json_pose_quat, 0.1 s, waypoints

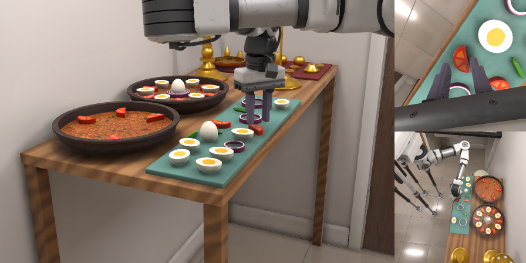R 542 -136 49, 0 1 -100, 55 83 1, 31. Base. Camera 75 839 411, 52 -78 -35, -84 -54 -2
{"arm": {"position": [0.542, -0.136, 0.049], "rotation": [0.001, 0.289, 0.957, 0.003], "gripper": 0.031}, "base": [0.000, 0.000, 0.000]}

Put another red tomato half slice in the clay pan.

{"arm": {"position": [0.543, -0.135, 0.031]}, "base": [0.000, 0.001, 0.000]}
